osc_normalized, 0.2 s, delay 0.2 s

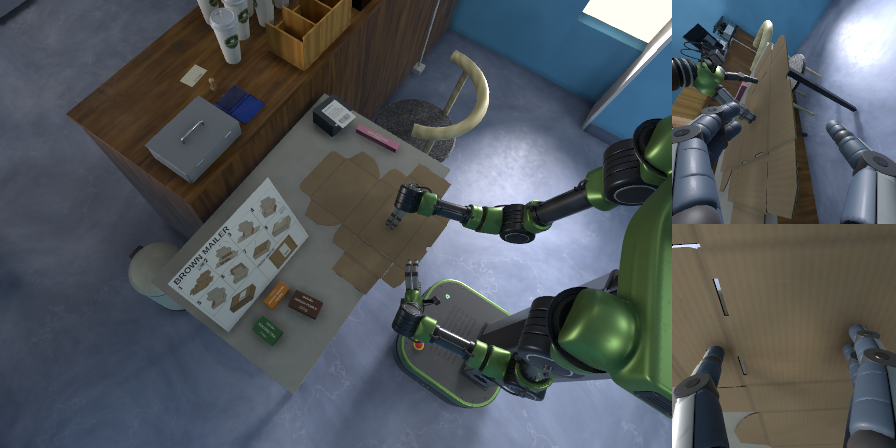R 513 -124 796, 8 1 -100, 2 100 1, 126, tips 0 -77 145, 12 77 146, -12 74 147. L 347 64 809, 37 -87 -33, -50 12 -86, 95, tips 0 57 146, 12 -55 147, -12 -55 147. Base. Camera 389 567 2170, 19 -34 -92, -82 -57 4

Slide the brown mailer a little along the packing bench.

[-0.034, 0.002, 0.003, -0.001, 0.004, 0.027, -0.92, 0.000, 0.000, 0.000, 0.000, -0.007, 0.004, 0.000, 0.000, 0.000, 0.000, 0.000, 0.000, 0.000, 0.000, 0.000, -0.52, 0.000, 0.000, 0.000, 0.000, 0.000, 0.000, 0.000, 0.000, 0.000, 0.000, 0.000, 0.000]
